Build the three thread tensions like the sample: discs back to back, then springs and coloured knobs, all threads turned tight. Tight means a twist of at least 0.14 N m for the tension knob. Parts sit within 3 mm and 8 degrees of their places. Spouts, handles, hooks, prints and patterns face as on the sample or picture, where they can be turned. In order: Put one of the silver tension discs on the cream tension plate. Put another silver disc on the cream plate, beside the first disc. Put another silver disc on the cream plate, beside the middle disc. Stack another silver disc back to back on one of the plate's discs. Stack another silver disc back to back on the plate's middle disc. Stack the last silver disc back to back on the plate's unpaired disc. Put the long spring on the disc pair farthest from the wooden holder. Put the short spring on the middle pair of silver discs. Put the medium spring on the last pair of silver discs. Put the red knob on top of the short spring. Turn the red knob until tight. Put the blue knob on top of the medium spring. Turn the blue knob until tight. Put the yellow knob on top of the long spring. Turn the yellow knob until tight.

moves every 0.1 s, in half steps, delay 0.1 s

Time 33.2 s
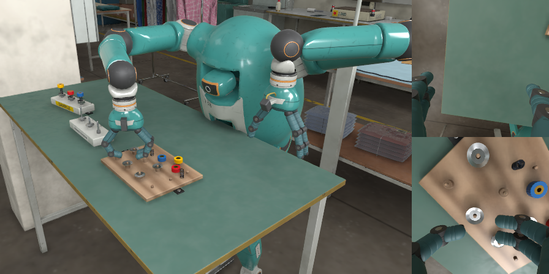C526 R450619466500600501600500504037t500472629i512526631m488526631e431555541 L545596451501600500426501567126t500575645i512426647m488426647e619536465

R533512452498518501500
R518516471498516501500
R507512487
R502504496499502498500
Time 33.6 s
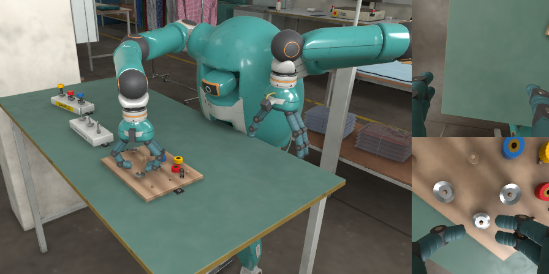C526 R457622457499600500600501491037t500472629i512526631m488526631e445558531 L546596451501600500426501567126t500575645i512426647m488426647e619536465

hold
hold
R501508502
R502518503
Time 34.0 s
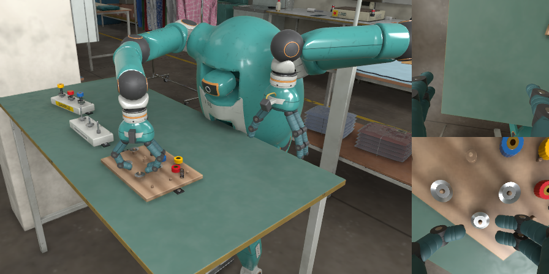C526 R457622457500600500600500491037t500472629i512526631m488526631e446559531 L545596451501600500426500567126t500575645i512426647m488426647e619536465

R500522503
R500518500
R500512500
hold
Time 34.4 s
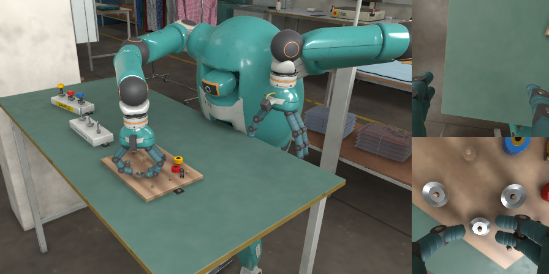C526 R457626457500600500600500491037t500472629i512526631m488526631e445561531 L545596451501600500426500567126t500575645i512426647m488426647e619536465

hold
Rt500505500i500496500m500496500
Rt500506500i500495500m500495500
Ri500495500m500495500
Ri500495500m500495500
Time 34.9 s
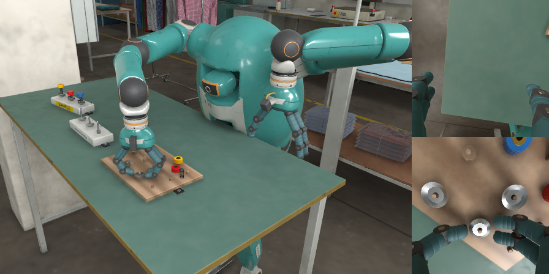C526 R457627457500600500600500491028t500478629i512522631m488522631e445561531 L545596451501600500426500567126t500575645i512426647m488426647e619536465

Rt500502500i500495500m500495500
Ri500495500m500495500
Rt500503500i500495500m500495500
Rt500503500i500495500m500495500
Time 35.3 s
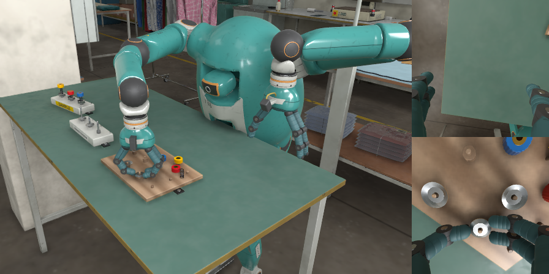C526 R457627457500600500600500491020t500479630i512517631m488517631e445561531 L545596451501600500426500567126t500575645i512426647m488426647e619536465

Rt500504500i500495500m500495500
Rt500500499i500499500m500499500
Rt500501499i500499499m500499499
hold
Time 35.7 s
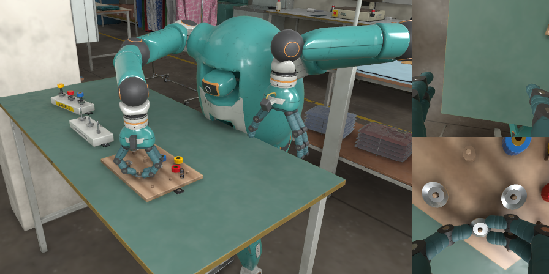C526 R457626457500600500600500491017t500481630i512514631m488515631e445561531 L546596451501600500426500567126t500575645i512426647m488426647e619536465

Ri500500499
hold
hold
R500492500
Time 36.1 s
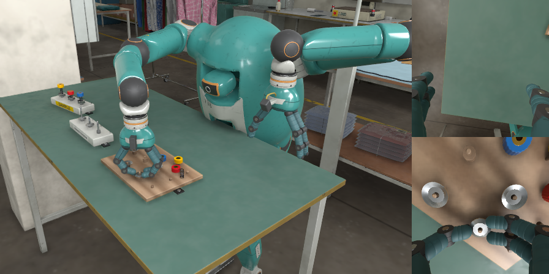C526 R457626457500600500600500491017t500481629i512515630m488515630e445561531 L545596451501600500426500567126t500575645i512426647m488426647e619536465

R498480501500498500500
R489472516500488500500
R476472534500478500500
R459474555500474500500e428476548
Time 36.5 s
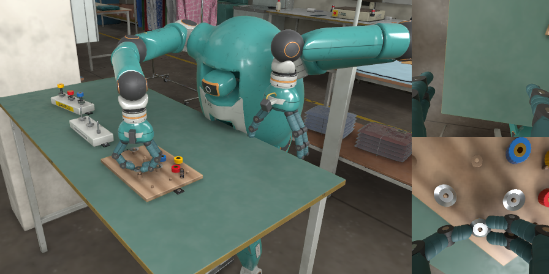C526 R456622460500600500600500497017t500481629i512515630m488515630e443559532 L546596451501600500426500567126t500575645i512426647m488426647e619536465

R448478573500474500500e416474565
R442480582500474500500e415480576
R442482585502472499500e423484580
R440482586502472499500
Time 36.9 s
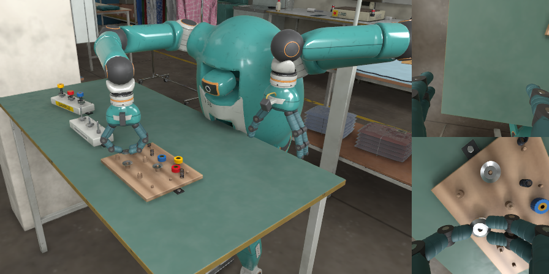C526 R444617475500600499598501517017t500481629i512515630m488515630e426554545 L545596451501600500426500567126t500575645i512426647m488426647e619536465

R439478585502474499500
R439480585502474499500t500502500i500498500m500498500
R439480585500474500500
R439480585501474502500e461482591
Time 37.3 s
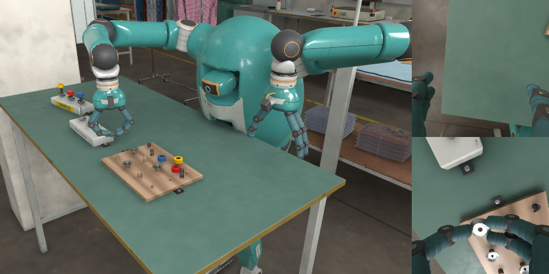C526 R431613494500600499593500537017t500481630i512515630m488515630e411552564 L545596451500600500426500567126t500575645i512426647m488426647e619536465

R441482584503474500500e470480586
R444484578502474499500e476486584
R449488572500474500500e483488576
R462500552500476500500
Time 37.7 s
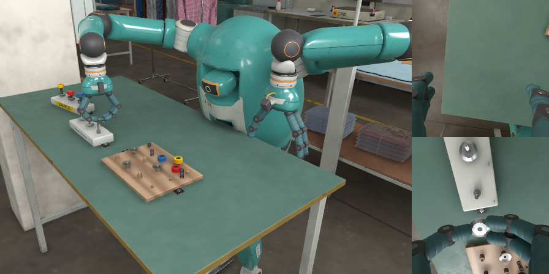C526 R418609512500600500584500555017t500481630i512514631m488515631e404548584 L546596451500600500426500567126t500575645i512426647m488426647e619536465

R478508530500482500500
R490510513503490500500
hold
hold
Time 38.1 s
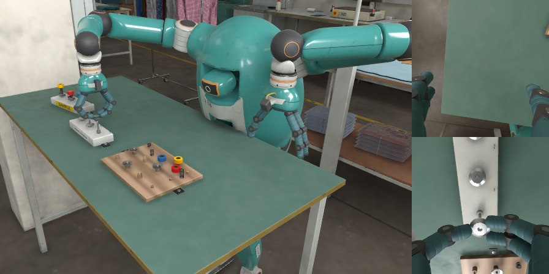C526 R413610518500600500577500564017t500481630i512514631m488515631e403548592 L546596451501600500426500567126t500575645i512426647m488426647e619536465

hold
R502504499
R502510499
R502514499
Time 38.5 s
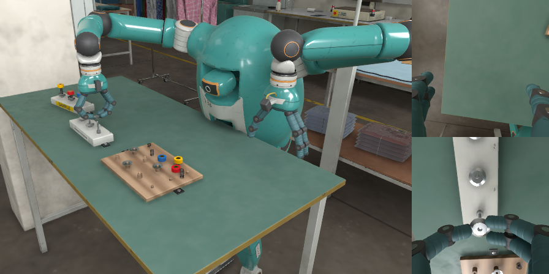C526 R414611518500600500577500564017t500481630i512514631m488515631e403548592 L545596451501600500426500567126t500575645i512426647m488426647e619536465

R500512497
R499510498
R500510500
R501512502
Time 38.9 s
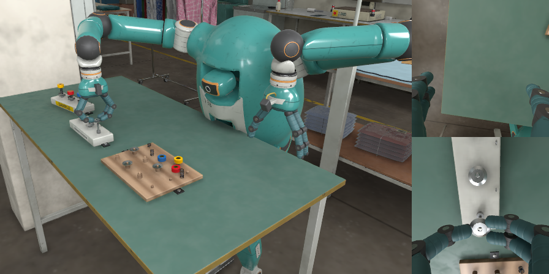C526 R414613518500600501577500564017t500481630i512514631m488515631e402549591 L545596451501600500426500567126t500575645i512426647m488426647e619536465

R500514500
R500522500
R500530500
R500530500
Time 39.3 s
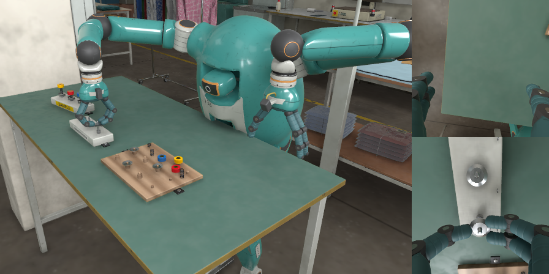C526 R414618518500600501577500564017t500481630i512514631m488515631e402552591 L545596451501600500426500567126t500575645i512426647m488426647e619536465

R500524500i500499500
R500516500t500501500m500499500
R500506500t500499500i500501500m500501500
R500502500t500497500i500502500m500502500
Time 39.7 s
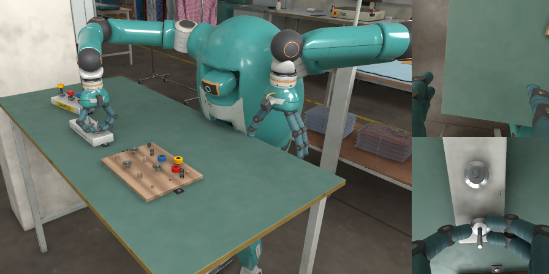C526 R414622518500600500577500564017t500481630i512514631m488515631e402554591 L545596451501600500426500567126t500575645i512426647m488426647e619536465

Rt500496500i500504500m500504500
Rt500494500i500508500m500508500
Rt500495500i500509500m500509500
hold
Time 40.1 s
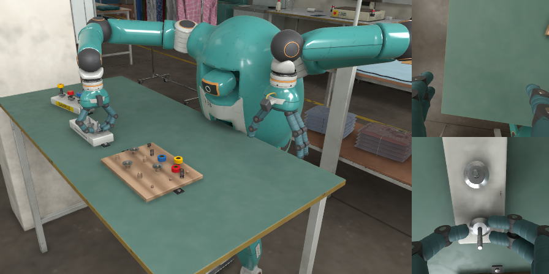C526 R414622518500600500577500564027t500476630i512519631m488520631e402554591 L545596451501600500426500567126t500575645i512426647m488426647e619536465

hold
hold
hold
R505488496499502498500t500499499i500502499m500501499
R513478490499504498500
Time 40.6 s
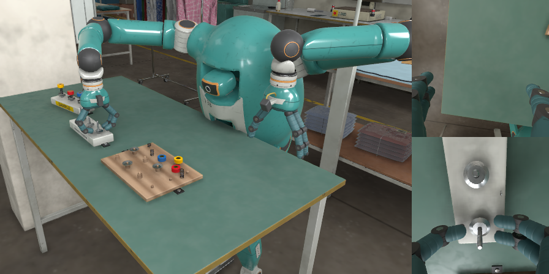C526 R414622518500600500577500564034t500473630i512525631m488525631e402554591 L545596451501600500426500567126t500575645i512426647m488426647e619536465

R532480476500506500500i500501500m500501500
R551488458500508500500
R565494447500508500500e516496435
R575496440500508500500
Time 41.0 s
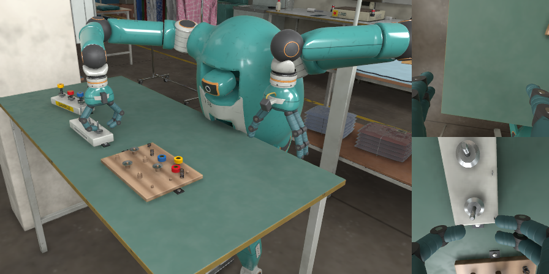C526 R420618512501600500580500560036t500473629i512526631m488526631e403553585 L545596451501600500426501567126t500575645i512426647m488426647e619536465

R579498439500510500500
R576500439500510500500
R570502443498508501500
R564504448498508501500
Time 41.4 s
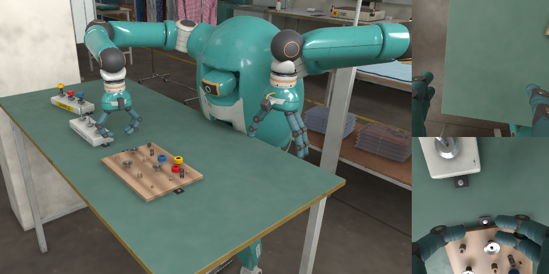C526 R437618499500600500584500555036t500473629i512526631m488526631e409553569 L546596451501600500426501567126t500575645i512426647m488426647e619536465

R544510466500508500500e526502455
R525516480500506500500
R511512491
hold
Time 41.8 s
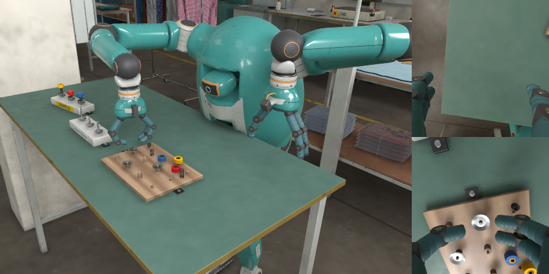C526 R447620491500600500587500550036t500473629i512526631m488526631e415554558 L546597451501600500426501567126t500575645i512426647m488426647e619536465

hold
hold
R499508498
R499518498
R500522500
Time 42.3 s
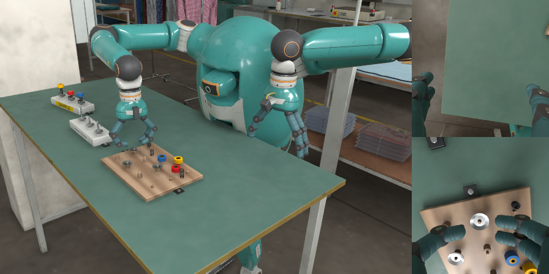C526 R448621491500600500587500550036t500473629i512526631m488526631e415555558 L545596451501600500426500567126t500575645i512426647m488426647e619536465

R500518500
R500512500
hold
hold
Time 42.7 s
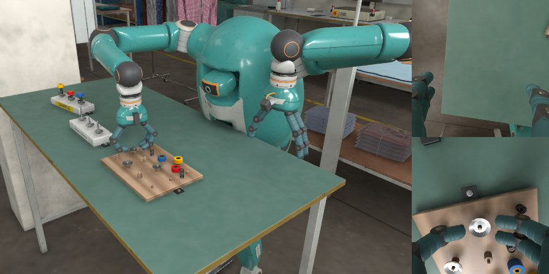C526 R448625491500600500587500550036t500473629i512526631m488526631e415557558 L545596451501600500426500567126t500575645i512426647m488426647e619536465

Rt500505501i500496500m500496500
Ri500495500m500495500
Rt500505500i500495500m500495500
Rt500503500i500495500m500495500
